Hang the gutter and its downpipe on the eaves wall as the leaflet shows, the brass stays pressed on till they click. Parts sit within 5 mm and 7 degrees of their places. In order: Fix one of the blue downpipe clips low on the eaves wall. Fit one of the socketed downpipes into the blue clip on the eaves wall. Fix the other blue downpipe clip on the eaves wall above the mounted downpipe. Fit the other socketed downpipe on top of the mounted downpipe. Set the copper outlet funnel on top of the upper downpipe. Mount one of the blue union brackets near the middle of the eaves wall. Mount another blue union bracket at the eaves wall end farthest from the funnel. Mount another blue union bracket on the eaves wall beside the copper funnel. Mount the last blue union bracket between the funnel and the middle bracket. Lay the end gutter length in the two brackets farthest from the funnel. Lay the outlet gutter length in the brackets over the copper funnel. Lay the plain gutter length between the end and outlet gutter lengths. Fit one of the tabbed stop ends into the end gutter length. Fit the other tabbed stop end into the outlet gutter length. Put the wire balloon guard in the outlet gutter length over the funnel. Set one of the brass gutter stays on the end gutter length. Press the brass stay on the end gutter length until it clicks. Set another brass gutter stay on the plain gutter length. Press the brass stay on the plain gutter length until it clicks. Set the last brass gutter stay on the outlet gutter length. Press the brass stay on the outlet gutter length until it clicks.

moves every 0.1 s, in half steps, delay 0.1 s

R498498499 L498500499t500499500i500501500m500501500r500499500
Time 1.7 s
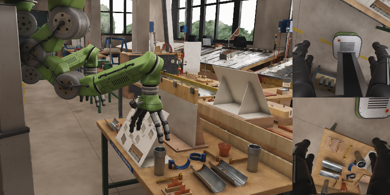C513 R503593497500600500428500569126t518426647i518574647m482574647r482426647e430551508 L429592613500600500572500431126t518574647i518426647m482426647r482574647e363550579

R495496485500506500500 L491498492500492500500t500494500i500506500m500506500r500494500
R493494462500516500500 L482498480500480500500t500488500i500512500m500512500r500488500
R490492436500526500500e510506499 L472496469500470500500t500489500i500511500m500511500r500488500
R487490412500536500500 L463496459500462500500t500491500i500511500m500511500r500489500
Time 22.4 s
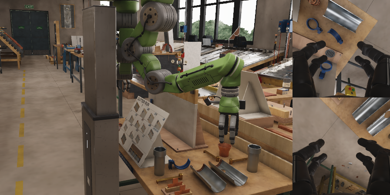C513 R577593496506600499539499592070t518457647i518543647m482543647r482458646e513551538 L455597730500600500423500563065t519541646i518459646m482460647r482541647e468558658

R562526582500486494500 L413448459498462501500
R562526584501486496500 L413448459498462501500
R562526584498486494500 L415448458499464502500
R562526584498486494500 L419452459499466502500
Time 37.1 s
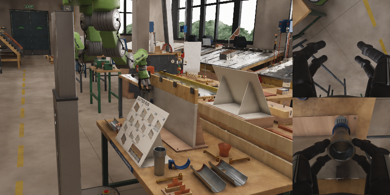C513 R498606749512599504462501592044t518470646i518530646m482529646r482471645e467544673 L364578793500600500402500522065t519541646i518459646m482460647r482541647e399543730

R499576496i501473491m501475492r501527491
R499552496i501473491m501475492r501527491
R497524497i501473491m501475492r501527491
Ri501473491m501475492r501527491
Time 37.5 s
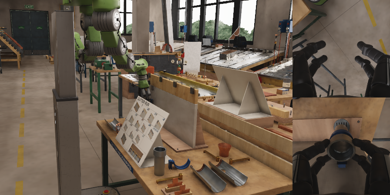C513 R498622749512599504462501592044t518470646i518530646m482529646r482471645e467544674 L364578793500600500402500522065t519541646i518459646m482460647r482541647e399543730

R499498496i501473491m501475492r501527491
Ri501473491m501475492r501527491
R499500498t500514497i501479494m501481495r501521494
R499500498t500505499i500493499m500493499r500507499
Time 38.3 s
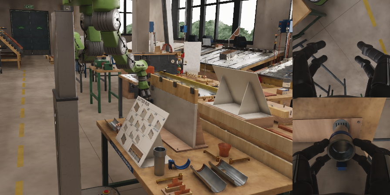C513 R498623749512599504462501592048t519468646i518532646m482530646r482469646e467544674 L364578793500600500402500522065t519541646i518459646m482460647r482541647e399543730

R499492496t500494500i500505500m500506500r500494500
R499472496t500488500i500513500m500513500r500487500
R497446497i500511500
R487422491502496499500t500494500i500507500m500507500
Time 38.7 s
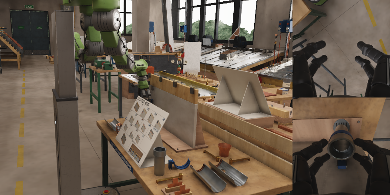C513 R498621749512599504462501592060t519462646i518537646m482537646r482463646e467545673 L364578793500600499402500522065t519541646i518459646m482460647r482541647e399543730

R477408484502492499500i500502500r500497500
R464402477502490499500
R457404473504486499500
R453420468504480499500
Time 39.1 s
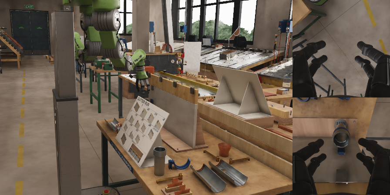C513 R493602747513599507457499590072t519456646i518544646m482543646r482456646e464547668 L364578793500600499402500522065t519541646i518459646m482460647r482541647e399543730

R454440466502476499500
R462474463498470499500
R468506462496462501500
R473542458495452504500
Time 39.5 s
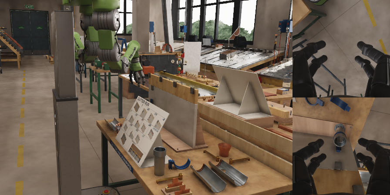C513 R484589740512599512441498581072t519456646i518544646m482543646r482456646e459550660 L363578793500600499402500522065t519541646i518459646m482460647r482541647e399543730

R481570458495446504500
R489588457494442502500
R497596455494440502500
R508596456493440504500
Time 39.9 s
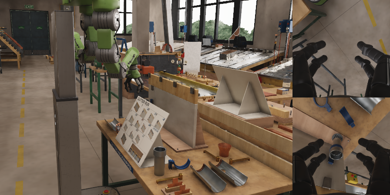C513 R479603731506599511414499552072t519456646i518544646m482543646r482456646e458556650 L364578793500600500402500522065t519541646i518459646m482460647r482541647e399543730

R517596458493438504500
R525596457495438504500
R531592457494440502500
R532584453494444502500
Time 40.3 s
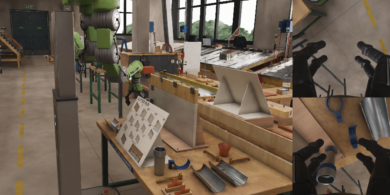C513 R482624722498600507400497507072t519456646i518544646m482543646r482456646e459561644 L363578793500600500402500522065t519541646i518459646m482460647r482541647e399543730

R525574449494454502500
R508554441495476497500
R491534436496496495500
R479522435498510492500
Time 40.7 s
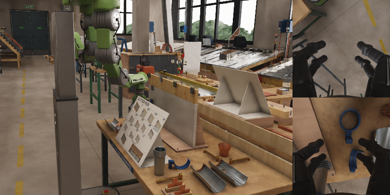C513 R487641711495600501403496475072t519456646i518544646m482543646r482456646e460563640 L364578793500600499402500522065t519541646i518459646m482460647r482541647e399543730

R475516443498516492500
R482524461498514494500
R493530483
R498522494
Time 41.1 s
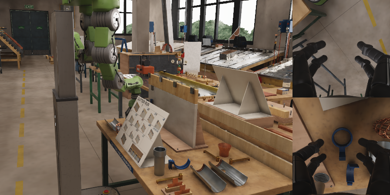C513 R483646699501600500401500483072t519456646i518544646m482543646r482456646e455567630 L363578793500600500402500522065t519541646i518459646m482460647r482541647e399543730

R500506500
hold
hold
R499524498502500499500
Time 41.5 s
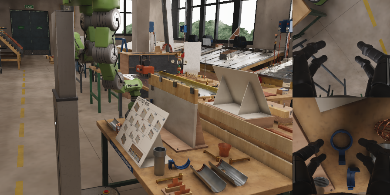C513 R482649699501600499401500484072t519456646i518544646m482543646r482456646e455567630 L364578793500600499402500522065t519541646i518459646m482460647r482541647e399543730

R498548501
R498552501
R500542500
R502524499
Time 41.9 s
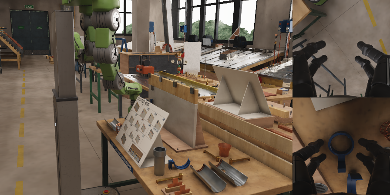C513 R482657699501600500401501484072t519456646i518544646m482543646r482456646e455567632 L363578793500600500402500522065t519541646i518459646m482460647r482541647e399543730

R499506498
hold
hold
Rt500503500i500497500m500497500r500503500
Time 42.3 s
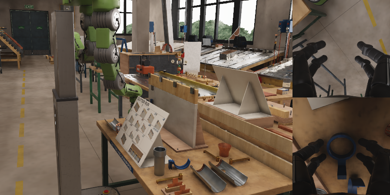C513 R482660699501600500401501484072t519456646i518544646m482543646r482456646e456568633 L364578793500600500402500522065t519541646i518459646m482460647r482541647e399543730

Rt500509500i500491500m500491500r500509500
Rt500512500i500488500m500488500r500512500
Rt500504500i500494500m500494500r500507500
Rt500517496i500475494m500475494r500525494
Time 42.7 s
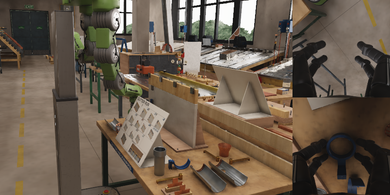C513 R482660699501600500401501484057t519464646i518537646m482536646r482463646e456568633 L363578793500600500402500522065t519541646i518459646m482460647r482541647e399543730

Rt500532489i500456482m500457482r500543482
R499496498t500542482i500445470m500449472r500551472
R499482498t499538484i500449474m500455477r500545477
R499468498t499533487i500454479m500461482r500539482
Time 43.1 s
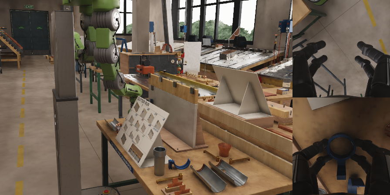C513 R482660699501600500401501484050t520467646i518533646m482527645r482473645e456568633 L363578793500600500402500522065t519541646i518459646m482460647r482541647e399543730

R499462498t499528490i500459484m500466486r500533487
R499464498t499525492i500463487m500470489r500529490
R499478498t499524493i500465488m500472490r500527491
Rt499523493i500466489m500473491r500526491
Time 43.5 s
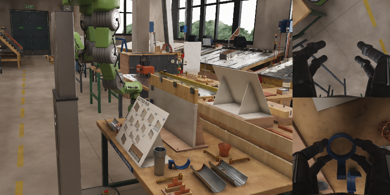C513 R482652699501600500401501484050t520467646i518533646m482528645r482472645e455567630 L363578793500600500402500522065t519541646i518459646m482460647r482541647e399543730

Rt499522493i500467489m500474491r500525491
Rt499522494i500468490m500475492r500524492
Rt499521494
Ri500469490
R501490502
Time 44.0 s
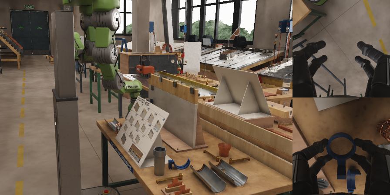C513 R482651699501600500401501484050t519467646i518533646m482528645r482472645e455567630 L364578793500600500402500522065t519541646i518459646m482460647r482541647e399543730

R500474513500496500500m500476492r500523493
R498464534500492500500
R497462561501486498500
R497456576499488498500
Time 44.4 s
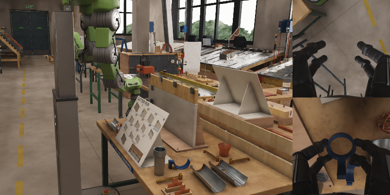C513 R482646705501600500402501480050t519467646i518533646m482528645r482472645e455566633 L363578793500600500402500522065t519541646i518459646m482460647r482541647e399543730

R494444579500500500500
R495432574500518500500
R493422562499538502500
R492412552499554502500
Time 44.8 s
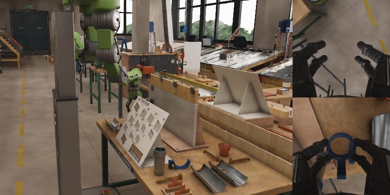C513 R481633722502600500401502486050t519467646i518533646m482528645r482472645e458561647 L364578793500600499402500522065t519541646i518459646m482460647r482541647e399543730

R493408546498564501500
R497406540498570501500
R502404535498572501500
R505402532500574500500
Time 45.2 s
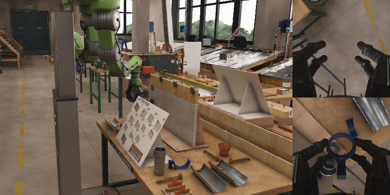C513 R481613732500600498406501535050t519467646i518533646m482528645r482472645e460554658 L364578793500600500402500522065t519541646i518459646m482460647r482541647e399543730

R510402528499578498500
R519412528499574498500
R524430532502566499500
R534452538502554499500
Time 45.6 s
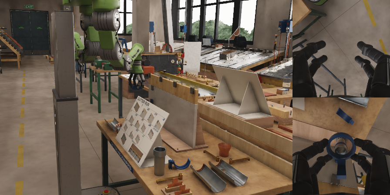C513 R484593739500600498440502580050t519467646i518533646m482528645r482472645e463546666 L364578793500600500402500522065t519541646i518459646m482460647r482541647e399543730

R547476540502536499500
R554490534502520499500
R549500523
R533502511
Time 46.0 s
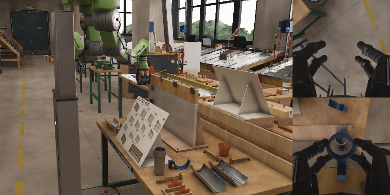C513 R494588748500600499461501592050t519467646i518533646m482528645r482472645e469538675 L364578793500600500402500522065t519541646i518459646m482460647r482541647e399543730

R513500502
hold
R497498497502500499500
hold
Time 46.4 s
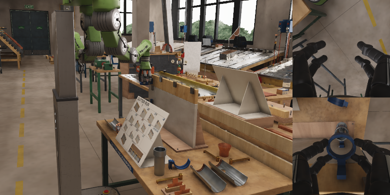C513 R497589749500600499461501592050t519467646i518533646m482528645r482472645e471536677 L364578793500600500402500522065t519541646i518459646m482460647r482541647e399543730

R499498498502500499500
hold
hold
R506506498i501469490m501476492r501523492
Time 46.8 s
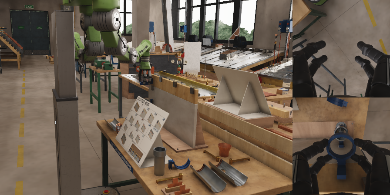C513 R497589749500600500461500592050t519467646i518533646m482528645r482472645e471536677 L364578793500600499402500522065t519541646i518459646m482460647r482541647e399543730

R508512500i501469490m501476492r501523492
R506510500i501469490m501476492r501523492
Ri501469490m501476492r501523492
Ri501469490m501476492r501523492
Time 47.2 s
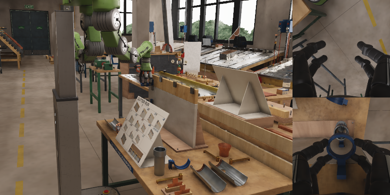C513 R499591750500600500461500592050t519467646i518533646m482528645r482472645e472536677 L364578793500600500402500522065t519541646i518459646m482460647r482541647e399543730

Ri501469490m501476492r501523492
Ri501469490m501476492r501523492
Ri501469490m501476492r501523492
R499498496498498501500i501469490m501476492r501523492
R499502496i501469490m501476492r502523492
R499508496i502469490m502476492r502523492
R497510497i502469490m502476492r502523492
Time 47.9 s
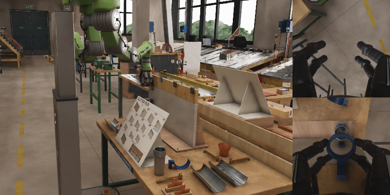C513 R499591749500600499460501592050t519467646i518533646m482528645r482472645e472536678 L364578793500600500402500522065t519541646i518459646m482460647r482541647e399543730

R499508496i502469490m502476492r502523492
R499508496i502469490m502476492r502523493
R497510497i502469490m502476492r502523493
R497510497i502469490m502476492r502523492
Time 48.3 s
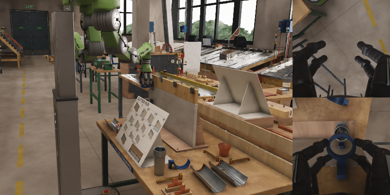C513 R499594749500600499460501592050t519467646i518533646m482528645r482472645e472536677 L364578793500600500402500522065t519541646i518459646m482460647r482541647e399543730

R499510496i502469490m502476492r502523492
R499510496i502469490m502476492r502523492
R499510496i502469490m502476492r502523493
R497508497i502469490m502476492r502523493
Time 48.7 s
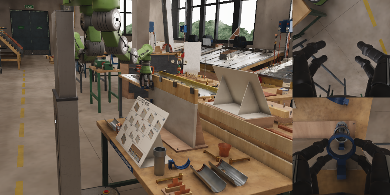C513 R499596749500600499460501592050t519467646i518533646m482528645r482472645e472537677 L364578793500600500402500522065t519541646i518459646m482460647r482541647e399543730

R497508497i502469490m502476492r502523492
R499510496i502469490m502476492r502523492
R499512496i502469490m502476492r502523492
R499510496i502469490m502476492r502523493
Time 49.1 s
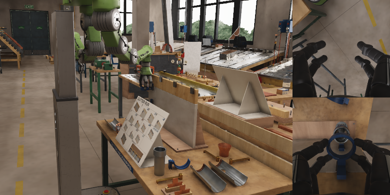C513 R499599749500600499460501592050t519467646i518533646m482528645r482472645e472538677 L364578793500600500402500522065t519541646i518459646m482460647r482541647e399543730

R497508497i502469490m502476492r502523493
R497508497i502469490m502476492r502523493
R497508497i502469490m502476492r502523492
Ri502469490m502476492r502523492
